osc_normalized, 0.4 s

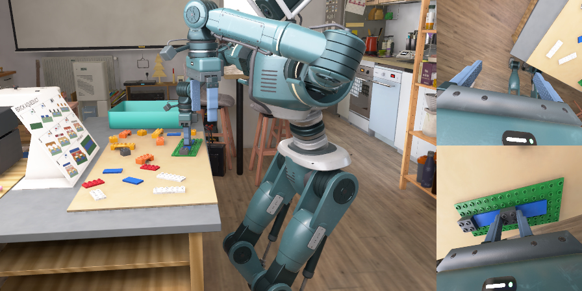R 265 -392 41, 0 0 -100, -42 -91 0, 30. L 401 273 303, 1 -1 -100, 0 -100 1, 110. Base. Camera 671 1127 487, -32 -90 -29, -94 34 -2

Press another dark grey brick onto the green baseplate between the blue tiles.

[0.000, 0.012, 0.001, 0.000, 0.000, 0.000, 1.00, 0.000, 0.000, 0.000, 0.000, 0.000, 0.000, -1.00, 0.000, 0.000, 0.000]
